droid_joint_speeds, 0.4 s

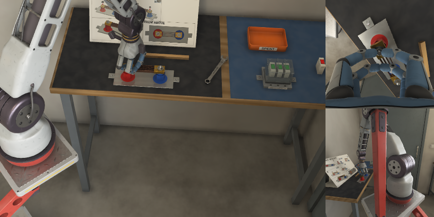R joints -10 31 122 1 28 -12, 717 77 911, 0 0 -100, 93 36 0, 8, tips 19 -12 130, 18 11 131, -18 7 128, -18 -6 128. Torso joints 452. Base. Camera 66 -836 2095, 41 46 -78, 77 -63 3

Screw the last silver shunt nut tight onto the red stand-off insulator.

[-0.03, -0.05, 0.10, -0.03, -0.06, 2.07, 1.00, 0.000, 0.000, 0.000, 0.000, 0.000, 0.000, 0.000, 0.000, 0.000, 0.000, 0.000, 0.000, 0.000, 0.000, 0.000, 0.000]
